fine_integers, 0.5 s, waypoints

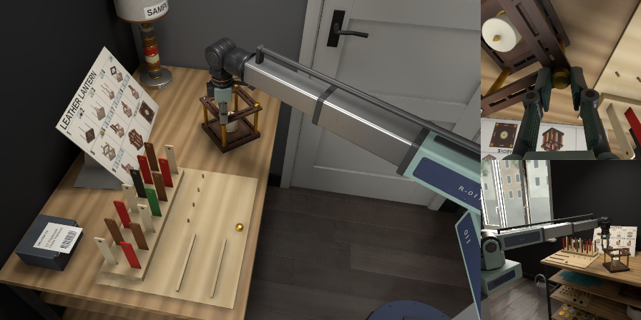R 815 -406 158, 0 0 -100, -30 95 0, 22. Base. Camera 604 458 917, 12 -66 -74, -98 -19 1
81525,-40577,15783,4818,-31022,26,2174,0,0,0

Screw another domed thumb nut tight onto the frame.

81524,-40576,15781,-4127,-31122,15,3674,-3,0,0
